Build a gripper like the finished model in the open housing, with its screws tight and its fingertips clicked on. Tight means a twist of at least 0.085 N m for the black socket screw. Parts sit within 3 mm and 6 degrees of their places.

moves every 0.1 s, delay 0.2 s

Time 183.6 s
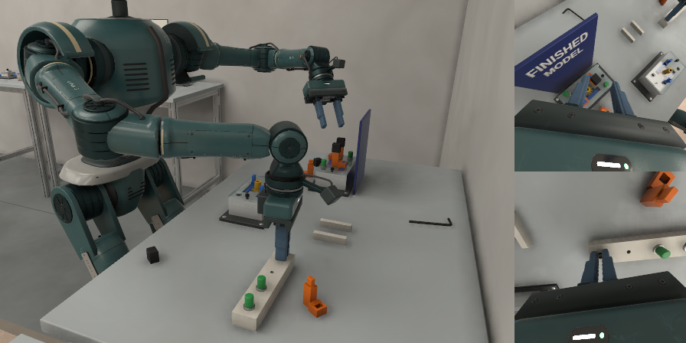C520 R511602418500600500473500404008e436541416 L550566527518576438404500472040e503532625

R499479507500496500500
R498479524500491500500
R497482541500486500500
R497487551500483501500
R497491553500483501500
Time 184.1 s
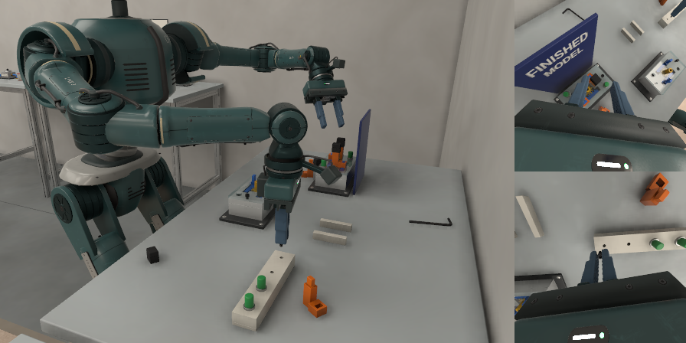C520 R511592425500600500483500402008e436538415 L550566527518576438404500472040e503532625

R497494553501483500500
R496495552501483500500
R496495553500482500500
R497494553500483500500
R497494553500483501500
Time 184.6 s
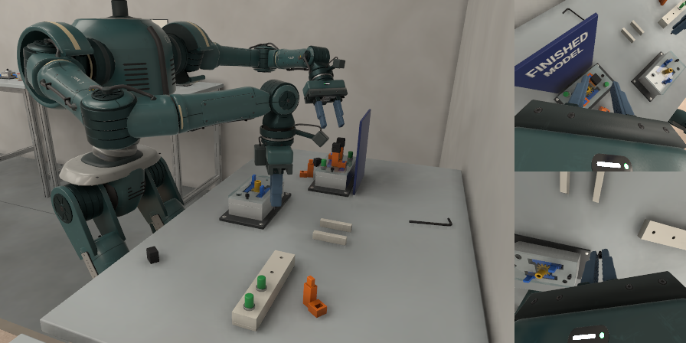C520 R508588453500600500515500401008e442537421 L550566527518576438404500472040e503532625

R497495553500483501500
R497496553501483500500
R497497552501483500500
R497500548501485500500
R497504541500487500500
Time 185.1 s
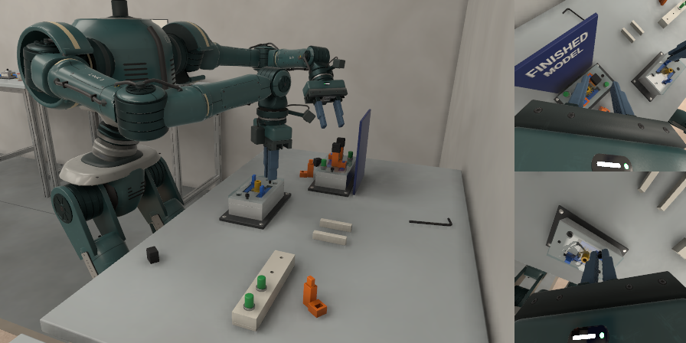C520 R507586479500600500543500409008e451537430 L550566527518576438404500472040e503532625

R498509527500490500500
R499512515500494500500
R500508506
hold
hold
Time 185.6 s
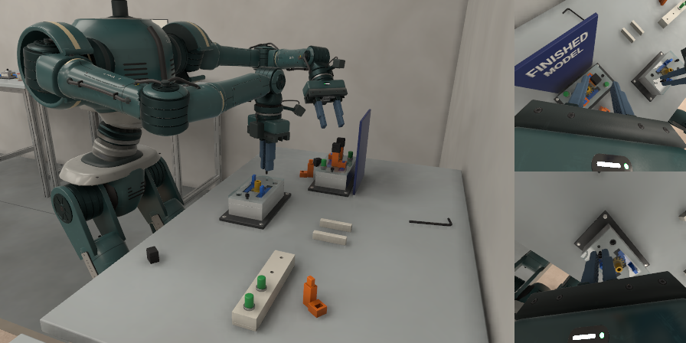C520 R505589497500600499561500421008e457538441 L550566527518576438404500472040e503532625

R500500499
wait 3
R500501500
R501502499501499500500
R501502499
R500503500
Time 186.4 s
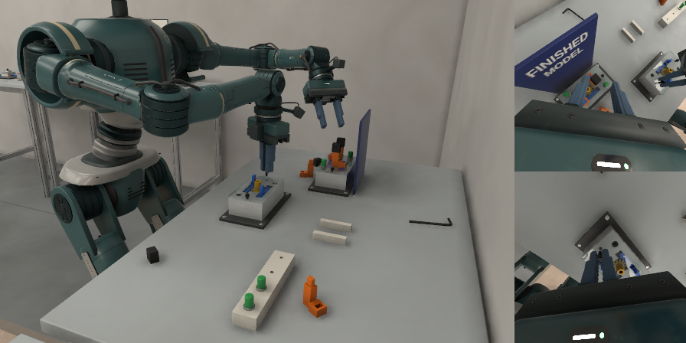C520 R505590498500600500562500421008e457539441 L550566527518576438404500472040e503532625

R500504501
R500505500
R500505500
R500506500
R500506500
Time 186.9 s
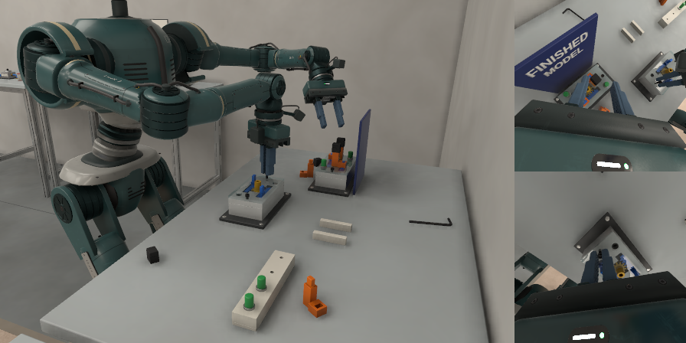C520 R505592498500600500562500421008e457540441 L550566527518576438404500472040e503532625

R500505500
R500500500
hold
hold
hold
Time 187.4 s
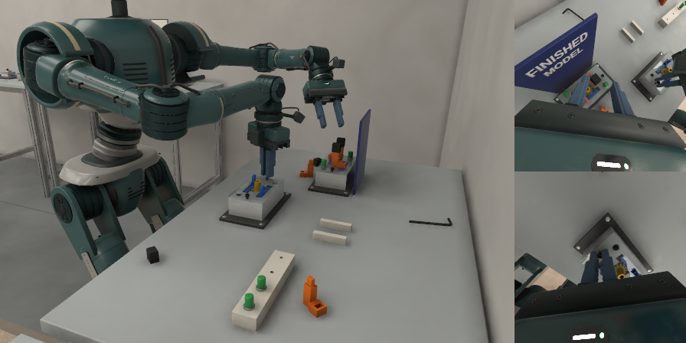C520 R505593498500600500562500421008e457540441 L550566527518576438404500472040e503532625

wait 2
R500500499499523499500
R500500499499546499500
R500500499500554500500
R500500500500555500500
R500500500499555500500
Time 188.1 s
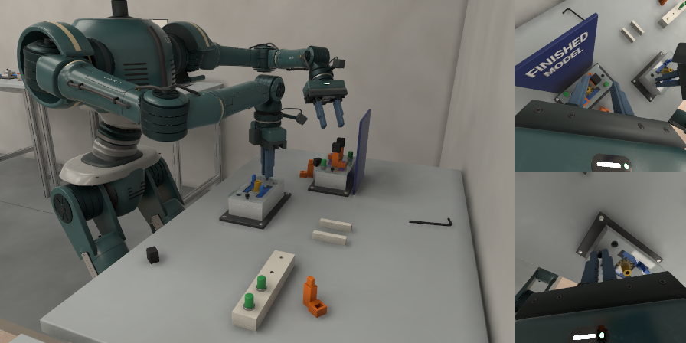C520 R505593498500600500533500406008e456541441 L550566527518576438404500472040e503532625

R500500499499555500500
R500500499500555500500
R500500499500555500500
R500500499499555500500e498512504
R500500499499555500500
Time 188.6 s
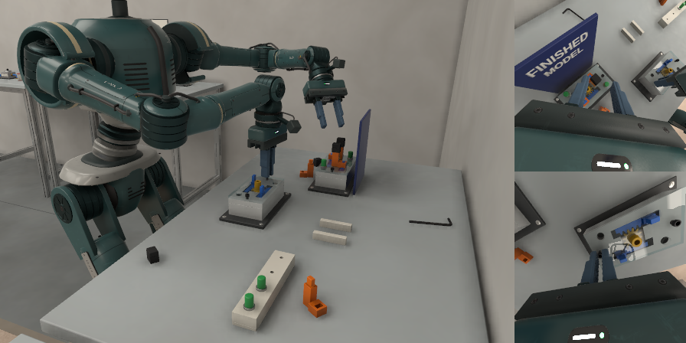C520 R505593498500600500437500423008e456545442 L550566527518576438404500472040e503532625

R500500499499555500500
R500500499499552500500
R500500499500533500500
R500500499500512500500
hold
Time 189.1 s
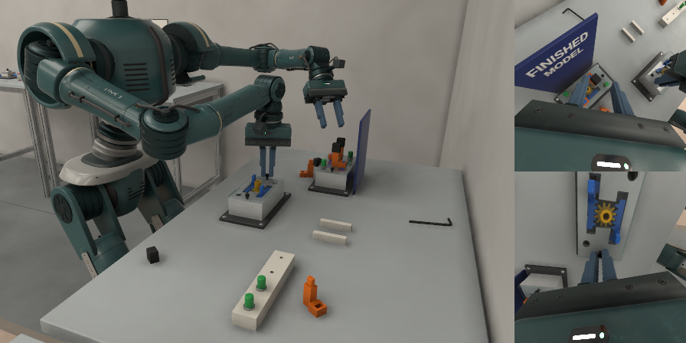C520 R505593498500600500402500518008e455551444 L550566527518576438404500472040e503532625

hold
R500500499500477500510
R500500499500454500509
R500500500500445500500
R500499501500444500500
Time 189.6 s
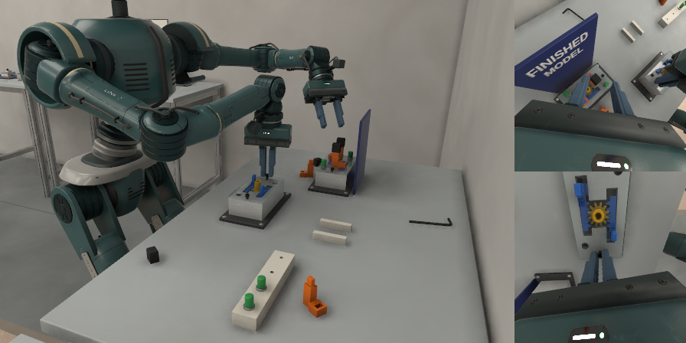C520 R505593498500600500401500511012e455551444 L550566527518576438404500472040e503532625

R500500501500444500500
R500500500500445500500
R500500500500446500500
R500500500501445500500
R500500500501445500500
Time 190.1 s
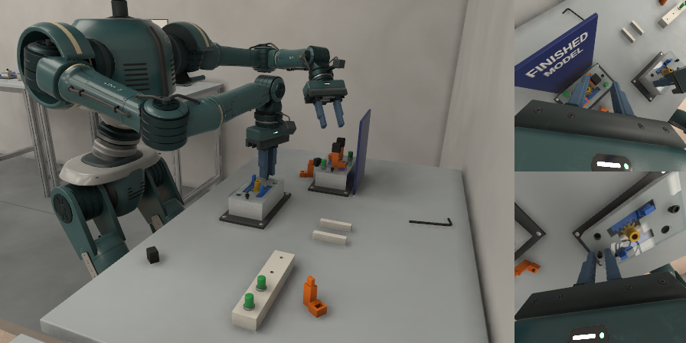C520 R505593498500600500448500415017e456544442 L550566527518576438404500472040e503533625

R500500500500445500500
R500500500500445500500
R500500500500445500500
R500500500500445501500
R500500501500445501500e501497501
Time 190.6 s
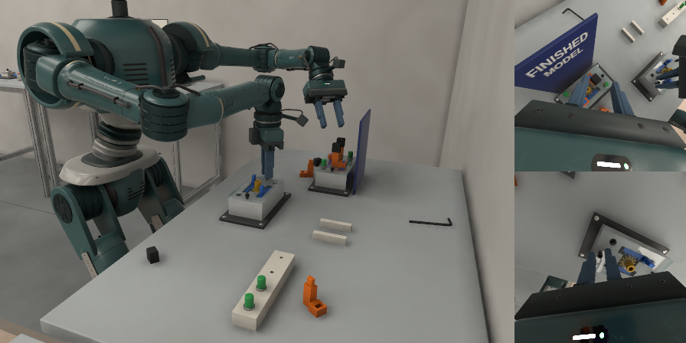C520 R505593498501600500536500407017e456540441 L550566527518576438404500472040e503533625

R500500500501445500500
R500500500501445500500
R500500499500445500500
R500500501500445500500
R500500500500445501500
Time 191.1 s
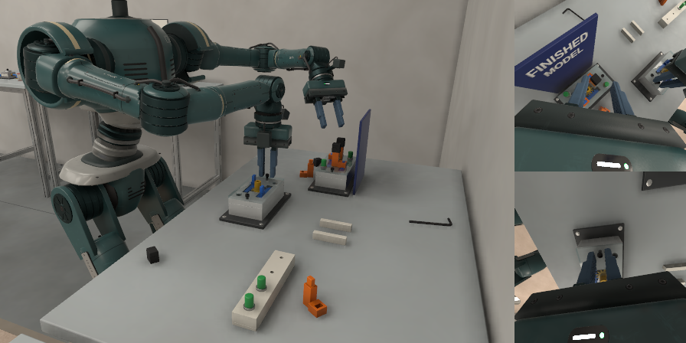C520 R505593497500600500598500483017e457538440 L550566527518576438404500472040e503532625

R500499500500445501500
R500500500501445500500
R500500500501445500500
R500500500500445500500
R500500500500445500500
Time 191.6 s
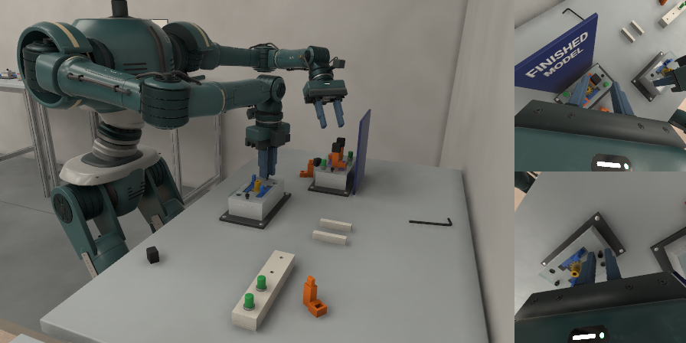C520 R505593498500600500566500575017e457535440 L550566527518576438404500472040e503532625

R500500500500445501500
R500500500500452500483
R500500500500490500500
R500500500500532500500
R500500500500552500500
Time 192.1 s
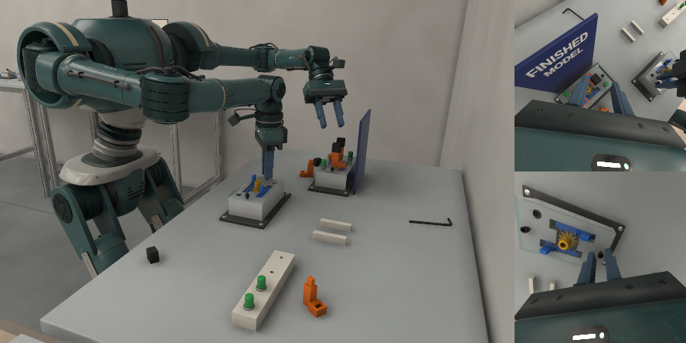C520 R505593498500600500472500596012e458532440 L550566527518576438404500472040e503532625

R500500499500556500500e500507501
R500500499499556500500
R500500499499556500500
R500500499499555500500
R500500499499555500500
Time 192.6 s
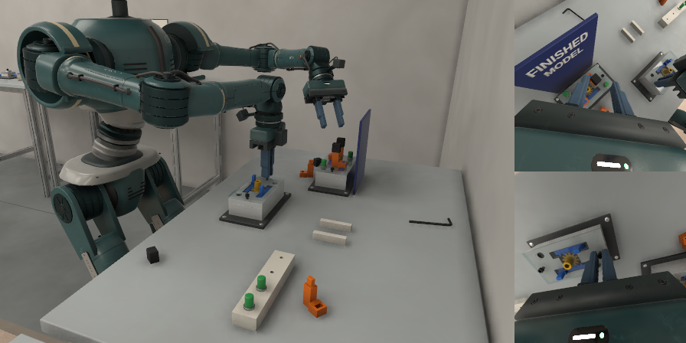C520 R505593498500600500562500579008e457535440 L550566527518576438404500472040e503532625

R500500499499556499500
R500500499499556499500
R500500499500556500500
R500500499500556500500
R500500499499555500500e499509502
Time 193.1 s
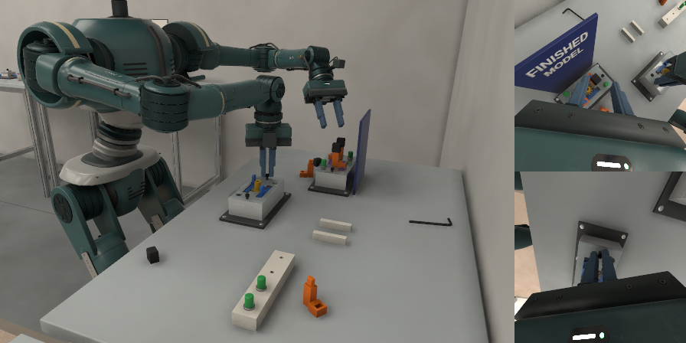C520 R505593498500600500600500498008e457537440 L550566527518576438404500472040e503532625

R500500499499555500500
R500500499499556500500
R500500499500556500500
R499500499500555500500
R499500499499555500500
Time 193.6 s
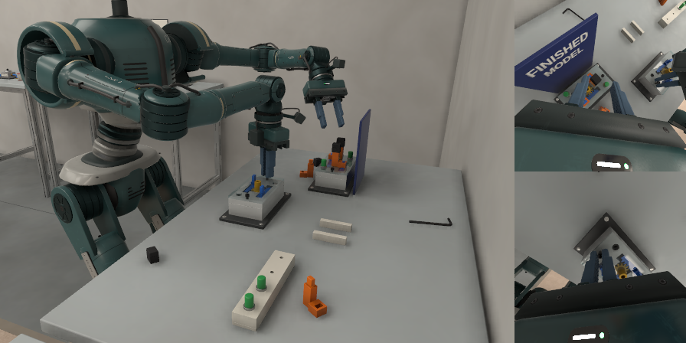C520 R505593498500600500540500408008e456541441 L550566527518576438404500472040e503532625

R499500499499556500500
R499500499499555500500
R500500500499555500500
R500500500500555500500
R500500500500556500500
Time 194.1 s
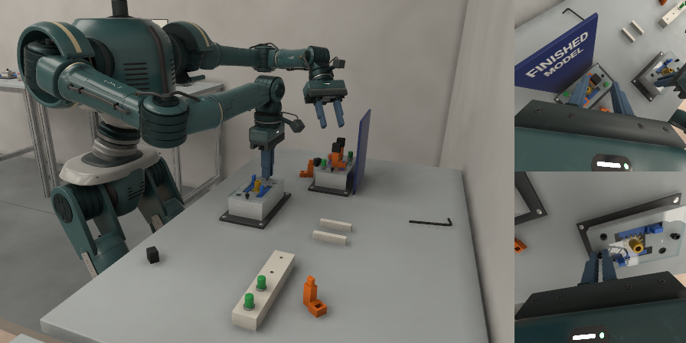C520 R505593498500600500442500419008e456545442 L550566527518576438404500472040e503532625

R500499500500556500500e498512504
R500499500500556500500
R500499500500552500500
R500499500500532500500
R500499500500511500500
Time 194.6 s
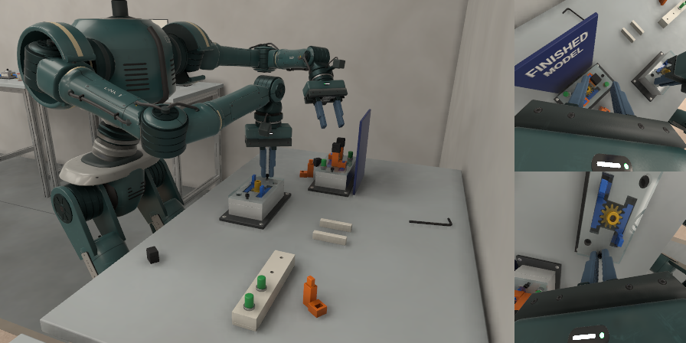C520 R505593498500600500400500499008e455550444 L550567527518576438404500472040e503532625

R500499500500502500500
hold
hold
hold
hold
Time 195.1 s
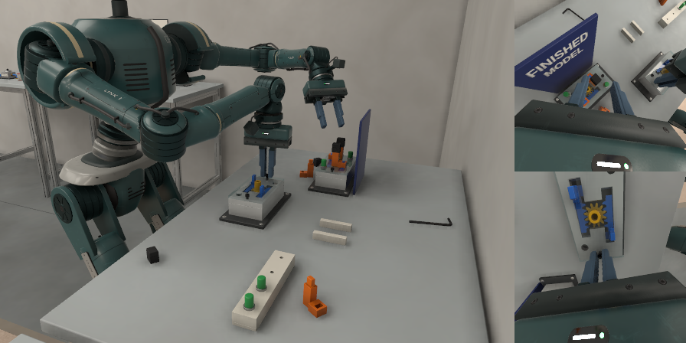C520 R505593498500600500404500527008e455551444 L550566527518576438404500472040e503532625

hold
hold
R500498500
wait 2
R500498500500477500510
R500498500500454500509
R500500500500445500500
R500501500500445500500
R500501500500445500500
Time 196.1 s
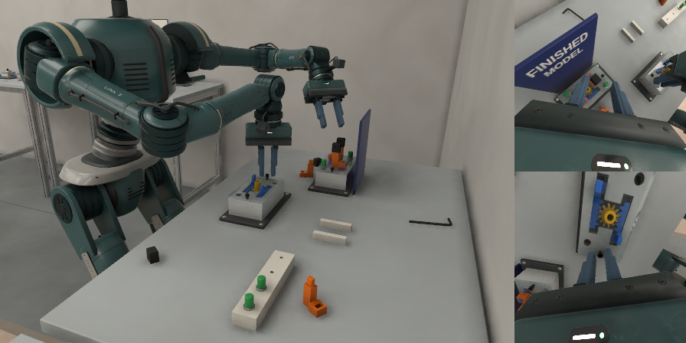C520 R505592498500600500401500484017e455549443 L550566527518576438404500472040e503532625

R500500500500444500500
R500500500500444500500
R500500499500445500500
R500500500500445501500
R500500500500444501500
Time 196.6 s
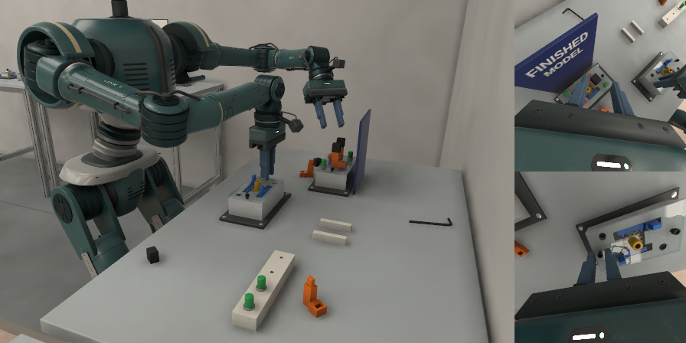C520 R505593498501600500473500404017e456543441 L550566527518576438404500472040e503532625

R500500501501444500500
R500500500501445500500
R499500500500445500500
R500500500500445500500e500497499
R500500500500444500500
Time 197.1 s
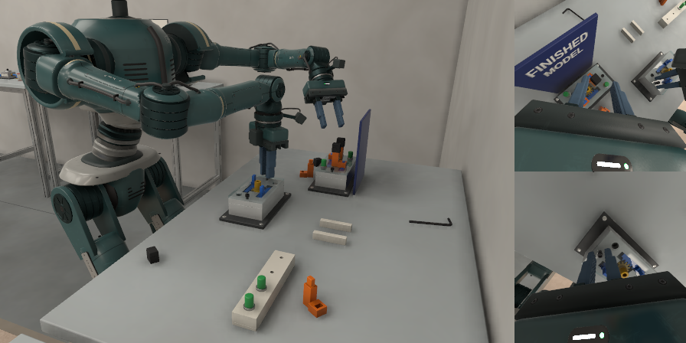C520 R505593498500600500561500421017e457539441 L550566527518576438404500472040e503532625

R500500500500444501500
R500500500500444501500
R500500500501445500500
R500500500501445500500
R500500500500444500500
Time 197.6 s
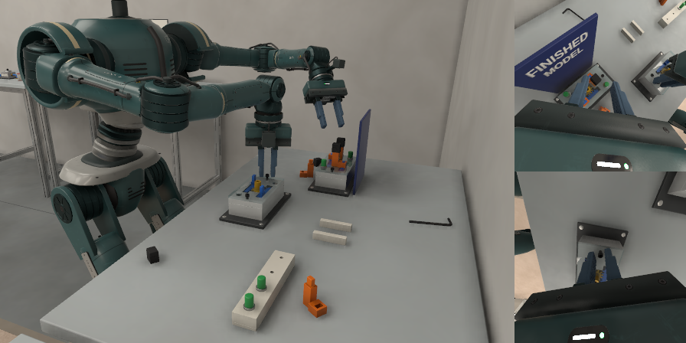C520 R505593498500600500598500522017e457536440 L550566527518576438404500472040e503532625

R500500500500444500500
R500500500500444501500
R500499500500445501500
R500500500500445500500
R500500500500445500500
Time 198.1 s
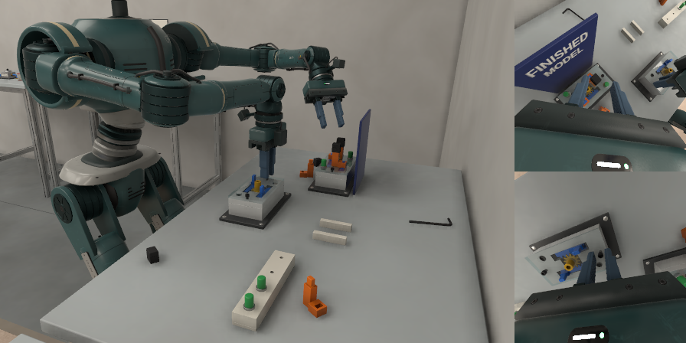C520 R505593498500600500540500591017e457534440 L550566527518576438404500472040e503532625

R500500499500452500483
R500500500500490500500
R500500500500531500500
R500500500500552500500
R500500500500556500500e499507500
